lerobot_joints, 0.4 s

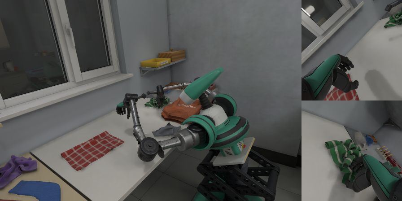R joints 144 32 -111 83 71 -93 98, 718 -219 802, 5 -7 -100, 61 -78 8, 37, tips 15 21 124, 21 73 125, 4 73 126, -13 73 122, -28 75 109. L joints 118 69 -55 106 83 -76 19, 634 274 929, 23 -7 -97, -92 30 -24, 43, tips 15 -18 124, 21 -76 125, 4 -76 125, -13 -77 121, -28 -79 109. Torso joints 24. Base. Camera -245 1041 1442, 60 -72 -35, -78 -61 -9
{"right_j1.pos": 143.6, "right_j2.pos": 31.7, "right_j3.pos": -110.9, "right_j4.pos": 82.5, "right_j5.pos": 70.8, "right_j6.pos": -92.8, "right_j7.pos": 98.4, "right_grip.pos": 38, "right_thumb_x.pos": 14.8, "right_thumb_y.pos": 21.4, "right_thumb_z.pos": 124.1, "right_index_x.pos": 20.8, "right_index_y.pos": 72.9, "right_index_z.pos": 125.3, "right_middle_x.pos": 3.8, "right_middle_y.pos": 73.1, "right_middle_z.pos": 125.5, "right_ring_x.pos": -12.7, "right_ring_y.pos": 73.2, "right_ring_z.pos": 121.8, "right_little_x.pos": -27.8, "right_little_y.pos": 75.3, "right_little_z.pos": 109.3, "left_j1.pos": 117.7, "left_j2.pos": 68.9, "left_j3.pos": -54.8, "left_j4.pos": 106.0, "left_j5.pos": 82.5, "left_j6.pos": -75.5, "left_j7.pos": 18.9, "left_grip.pos": 45, "left_thumb_x.pos": 14.6, "left_thumb_y.pos": -17.8, "left_thumb_z.pos": 124.1, "left_index_x.pos": 21.0, "left_index_y.pos": -75.6, "left_index_z.pos": 125.0, "left_middle_x.pos": 3.8, "left_middle_y.pos": -76.0, "left_middle_z.pos": 125.2, "left_ring_x.pos": -12.9, "left_ring_y.pos": -76.7, "left_ring_z.pos": 121.3, "left_little_x.pos": -27.6, "left_little_y.pos": -78.8, "left_little_z.pos": 109.4, "t1.pos": 23.8, "forward.pos": 0.0, "left.pos": 0.0, "turn_left.pos": 0.0}

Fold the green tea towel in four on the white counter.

{"right_j1.pos": 143.2, "right_j2.pos": 31.8, "right_j3.pos": -110.9, "right_j4.pos": 82.6, "right_j5.pos": 70.5, "right_j6.pos": -92.5, "right_j7.pos": 98.6, "right_grip.pos": 38, "right_thumb_x.pos": 15.0, "right_thumb_y.pos": 21.4, "right_thumb_z.pos": 124.2, "right_index_x.pos": 20.8, "right_index_y.pos": 72.1, "right_index_z.pos": 125.3, "right_middle_x.pos": 3.7, "right_middle_y.pos": 72.7, "right_middle_z.pos": 125.1, "right_ring_x.pos": -12.7, "right_ring_y.pos": 73.1, "right_ring_z.pos": 121.8, "right_little_x.pos": -27.7, "right_little_y.pos": 75.1, "right_little_z.pos": 109.3, "left_j1.pos": 117.7, "left_j2.pos": 68.9, "left_j3.pos": -54.8, "left_j4.pos": 106.0, "left_j5.pos": 82.5, "left_j6.pos": -75.5, "left_j7.pos": 18.9, "left_grip.pos": 45, "left_thumb_x.pos": 14.8, "left_thumb_y.pos": -18.3, "left_thumb_z.pos": 124.1, "left_index_x.pos": 20.9, "left_index_y.pos": -75.2, "left_index_z.pos": 125.0, "left_middle_x.pos": 3.8, "left_middle_y.pos": -75.2, "left_middle_z.pos": 125.2, "left_ring_x.pos": -12.8, "left_ring_y.pos": -76.0, "left_ring_z.pos": 121.4, "left_little_x.pos": -27.6, "left_little_y.pos": -79.0, "left_little_z.pos": 109.4, "t1.pos": 23.8, "forward.pos": -0.1, "left.pos": 0.0, "turn_left.pos": 0.0}
